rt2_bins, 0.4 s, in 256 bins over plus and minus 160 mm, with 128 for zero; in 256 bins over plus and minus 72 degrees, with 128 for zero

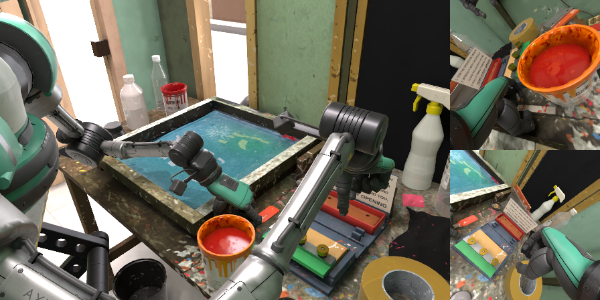R 599 -164 196, -1 1 -100, 78 62 0, 18, tips 15 23 124, 15 70 126, 6 43 74, -10 40 66, -22 39 59. L 446 11 29, 0 -1 -100, -83 55 -1, 18, tips 17 -24 107, 17 -70 108, 7 -43 74, -10 -40 66, -21 -39 59. Base. Camera 277 -567 597, 22 83 -51, 95 -30 -7

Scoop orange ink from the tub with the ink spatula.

0 128 128 128 128 128 128 206 128 128 128 128 128 128 128 128 128 128 128 128 128 128 128 128 128 120 128 128 128 208 128 128 128 128 128 128 128 128 128 128 128 128 128 128 128 128 128 128
